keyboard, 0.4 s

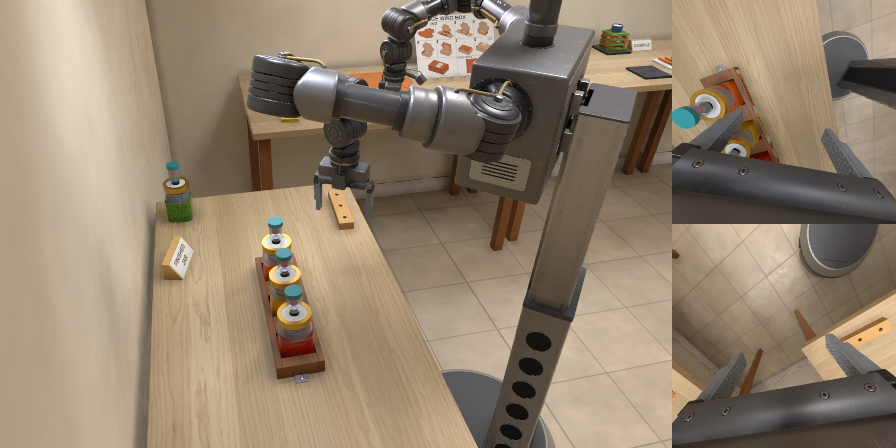R 184 742 1676, 0 100 0, -14 0 -99, 110. L 27 741 1140, 0 100 0, 95 0 -30, 110. Base. Camera 1832, 1 57 82, 100 -1 0

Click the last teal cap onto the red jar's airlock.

L> d8 w19
